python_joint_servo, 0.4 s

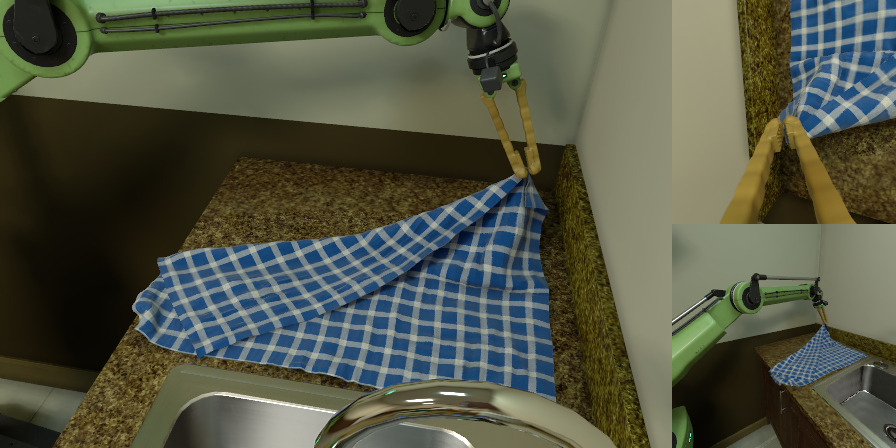R joints -25 59 88 -17 68 104, 1060 386 1081, 44 -9 -90, -88 -26 -40, 1. Torso joints 219. Camera 1025 -463 1555, -24 77 -59, 95 30 0
arm.servo_j([-0.428, 1.023, 1.533, -0.297, 1.192, 1.810])
arm.gripper.move(0.001)
torso.move(0.219)

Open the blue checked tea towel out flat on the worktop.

arm.servo_j([-0.484, 1.116, 1.604, -0.315, 1.208, 1.867])
arm.gripper.move(0.000)
